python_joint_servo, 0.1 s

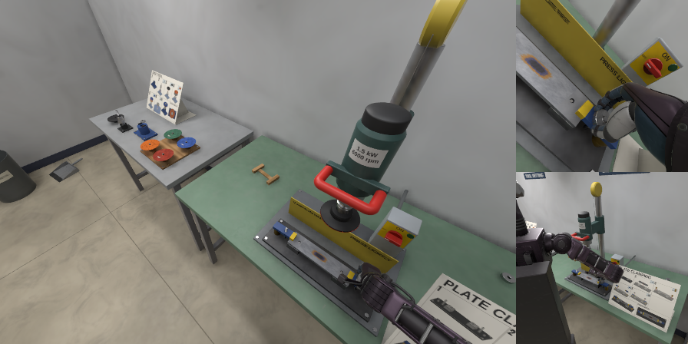R joints -15 51 -23 105 -1 -60 85, 345 -351 79, 0 0 -100, 78 -62 0, 24, tips 9 22 104, 21 54 105, 6 63 105, -8 33 49, -17 33 44. Torso joints 924. Base. Camera 134 -9 788, 72 -6 -69, -8 -100 0
arm.servo_j([-0.262, 0.891, -0.400, 1.837, -0.012, -1.039, 1.478])
arm.gripper.move(0.024)
arm.move_thumb(0.009, 0.022, 0.104)
arm.move_index(0.021, 0.054, 0.105)
arm.move_middle(0.006, 0.063, 0.105)
arm.move_ring(-0.008, 0.033, 0.049)
arm.move_little(-0.017, 0.033, 0.044)
torso.move(0.924)
base.move(0.000, 0.000, 0.000)

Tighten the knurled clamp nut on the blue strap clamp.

arm.servo_j([-0.255, 0.879, -0.391, 1.837, -0.002, -1.078, 1.489])
arm.gripper.move(0.009)
arm.move_thumb(0.016, 0.051, 0.092)
arm.move_index(0.018, 0.042, 0.101)
arm.move_middle(0.004, 0.045, 0.099)
arm.move_ring(-0.009, 0.034, 0.048)
arm.move_little(-0.017, 0.034, 0.044)
